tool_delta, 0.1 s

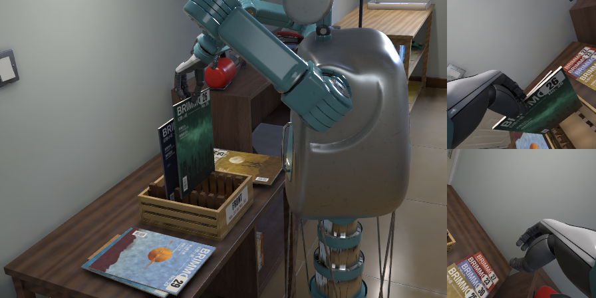R -90 451 1703, -17 99 3, -97 -17 17, 30, tips 15 24 125, 21 69 126, 4 69 126. L -120 466 1386, -3 100 -6, 89 0 -46, 0, tips 14 -40 123, 21 -54 124, 4 -54 125. Base. Camera 842, -3 41 91, 100 6 0

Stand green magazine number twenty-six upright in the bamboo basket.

R500500500500500500501t500500500i500500500m500500500 L502500504500500500500t500486495i500507497m501505498 B500500500
